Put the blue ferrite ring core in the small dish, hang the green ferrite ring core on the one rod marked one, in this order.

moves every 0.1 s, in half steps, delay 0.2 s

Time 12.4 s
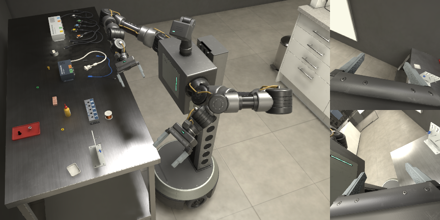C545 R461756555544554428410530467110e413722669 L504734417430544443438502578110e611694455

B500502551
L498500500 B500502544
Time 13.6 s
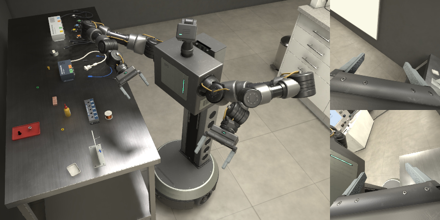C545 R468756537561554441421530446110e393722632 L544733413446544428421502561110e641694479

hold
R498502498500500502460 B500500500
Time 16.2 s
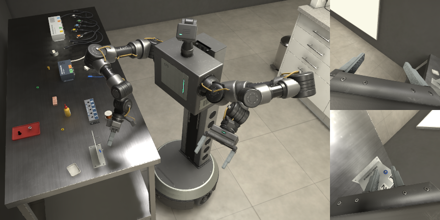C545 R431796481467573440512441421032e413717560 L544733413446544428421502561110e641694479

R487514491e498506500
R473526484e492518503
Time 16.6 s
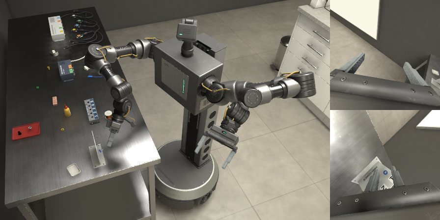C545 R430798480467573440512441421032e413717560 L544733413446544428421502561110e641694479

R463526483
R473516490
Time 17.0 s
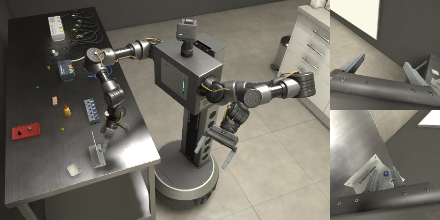C545 R423804476467573440512441420032e411723561 L544733413446544428421502561110e641694479

R498500498
hold
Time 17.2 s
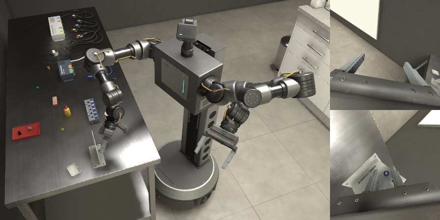C545 R421805476467573440512441421032e410724561 L544733413446544428421502561110e641694479

R500500500
hold
hold
R500500500500500500468
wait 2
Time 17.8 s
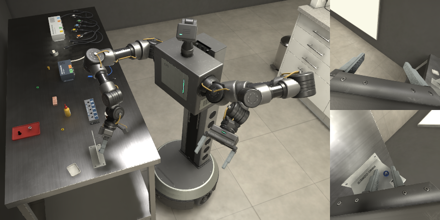C545 R421805476467573440512440421032e410725561 L544733413446544428421502561110e641694479

hold
R500500502
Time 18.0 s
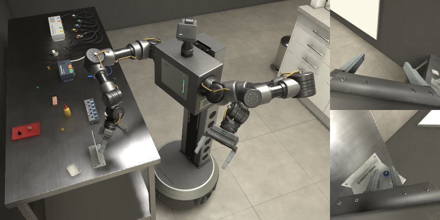C545 R421805476467573440512440421021e410725561 L544733413446544428421502561110e641694479

hold
hold
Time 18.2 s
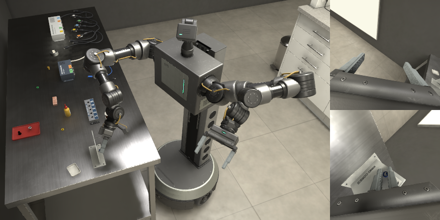C545 R421805476467573440512440421015e410725561 L544733413446544428421502561110e641694479

hold
R510494505
R521488510
R531486513500500498500
R533484511498504496500
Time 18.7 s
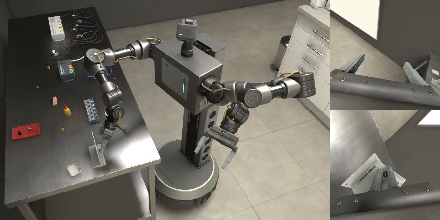C545 R422804476467573440512440421015e410724561 L544734413446544428421502561110e641694479

R528470502493510485500
R517450493488520475500
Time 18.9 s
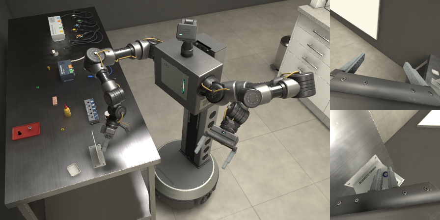C545 R425803477468573440512440421015e411723561 L544734413446544428421502561110e641694479

R494432481483528464500
R470424475480532458500
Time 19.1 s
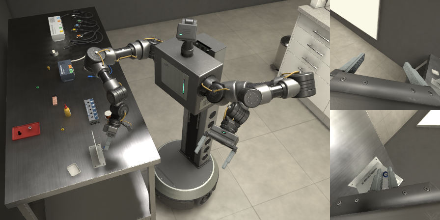C545 R428801478469573440508439421015e412722560 L544733413446544428421502561110e641694479

R446430473480532454500
R430444476480534454500
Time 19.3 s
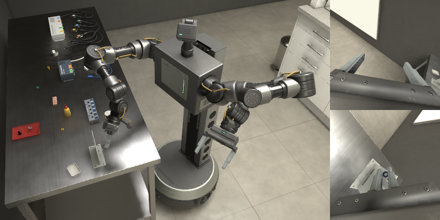C545 R428794476471574439494435425015e411719562 L544733413446544428421502561110e641694479

R417466481482534454500
R411484486484534452500
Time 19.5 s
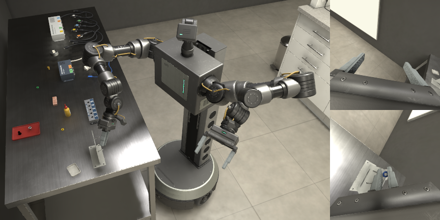C545 R423787473476573437475432431015e408719567 L544733413446544428421502561110e641694479

R408506494484534452500
R410524500484534452500
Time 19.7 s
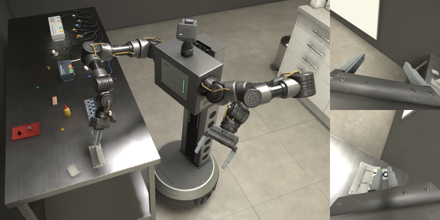C545 R416783471480573435457434439015e404721571 L544733413446544428421502561110e641694479

R417542505486534451500
R425554507488532451500
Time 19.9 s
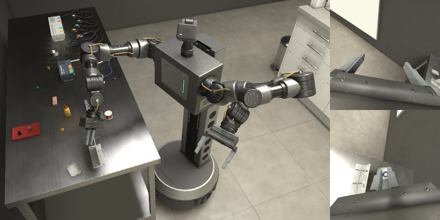C545 R407783470484573433440439448015e401725576 L544733413446544428421502561110e641694479

R437568508490532451500
R447574507490532451500
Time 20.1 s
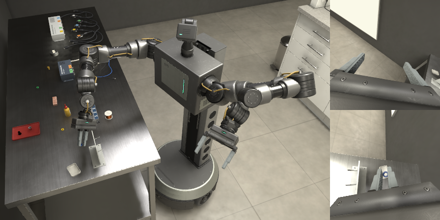C545 R398787471488572432425448458015e399731579 L544733413446544428421502561110e641694479

R459580506492532451500
R470582503494532451500
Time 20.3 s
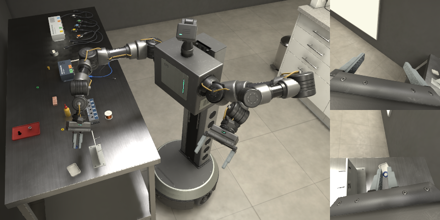C545 R392793471493571430414461469015e397738582 L544733413446544428421502561110e641694479

R482578496496530455500
R493564489495524463500
